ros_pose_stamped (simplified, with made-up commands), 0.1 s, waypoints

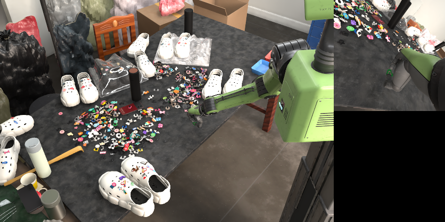R 321 -539 36, -3 -2 -100, 55 -83 0, 8, tips 18 30 107, 18 62 108, 6 43 70, -10 40 62. Camera 497 752 1301, -2 -74 -67, -100 5 -3
pose: {position: {x: 0.3215, y: -0.5386, z: 0.0358}, orientation: {x: 0.957, y: 0.289, z: -0.017, w: 0.005}}
gripper: {position: 0.0076}
thumb: {thumb_x: 0.0175, thumb_y: 0.0299, thumb_z: 0.1066}
index: {index_x: 0.0179, index_y: 0.0616, index_z: 0.1077}
middle: {middle_x: 0.0061, middle_y: 0.0434, middle_z: 0.0699}
ring: {ring_x: -0.0099, ring_y: 0.0402, ring_z: 0.0622}

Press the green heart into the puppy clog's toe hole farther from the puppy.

pose: {position: {x: 0.3679, y: -0.4975, z: 0.0780}, orientation: {x: 0.962, y: 0.274, z: -0.017, w: 0.004}}
gripper: {position: 0.0043}
thumb: {thumb_x: 0.0175, thumb_y: 0.0318, thumb_z: 0.1050}
index: {index_x: 0.0181, index_y: 0.0592, index_z: 0.1065}
middle: {middle_x: 0.0061, middle_y: 0.0434, middle_z: 0.0688}
ring: {ring_x: -0.0099, ring_y: 0.0411, ring_z: 0.0611}
